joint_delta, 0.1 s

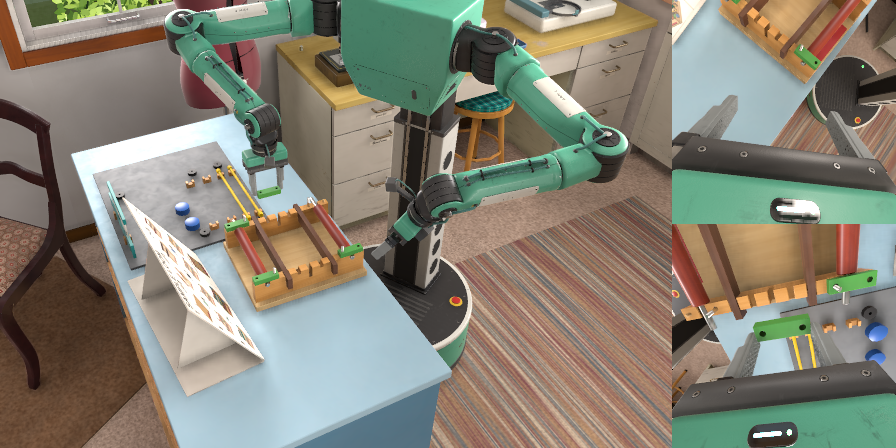R joints 88 44 -108 118 79 -74 19, 483 -178 160, 1 0 -100, 84 -55 0, 63. L joints 75 61 -82 104 108 -67 -56, 562 245 236, -2 -53 -85, -100 4 1, 110. Torso joints 781. Base. Camera 1602 760 1267, -64 -41 -65, -54 84 0

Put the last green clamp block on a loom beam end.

R492461491547479500585490
